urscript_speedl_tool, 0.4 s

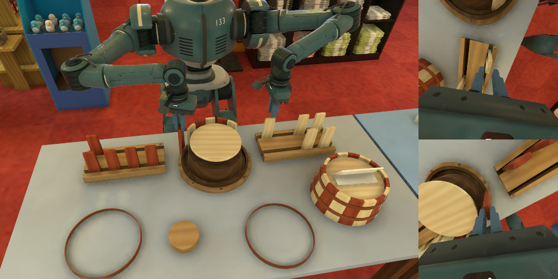R -90 669 741, 1 100 1, -98 0 20, 10. L 237 675 830, 0 100 0, -16 0 99, 19. Base. Camera 830, 1 70 71, 100 -1 0

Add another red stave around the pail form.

speedl(in_tool([-0.006, -0.030, 0.018, -0.01, 0.02, 0.04]), a=5) # right
rq_move(255) # right
speedl(in_tool([0.002, 0.001, 0.019, -0.03, 0.00, 0.00]), a=5) # left
rq_move(211) # left
set_base([0.000, 0.000, 0.000])
